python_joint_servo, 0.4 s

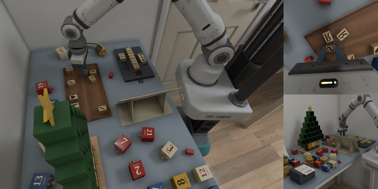R joints 0 43 89 0 48 1, 659 4 30, 0 0 -100, 1 100 0, 29. Torso joints 434. Base. Camera 463 564 601, -11 -60 -79, -99 4 11
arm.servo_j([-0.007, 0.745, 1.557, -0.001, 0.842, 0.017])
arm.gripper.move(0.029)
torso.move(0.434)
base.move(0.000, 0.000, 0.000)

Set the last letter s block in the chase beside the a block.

arm.servo_j([-0.007, 0.721, 1.555, -0.001, 0.868, 0.013])
arm.gripper.move(0.000)
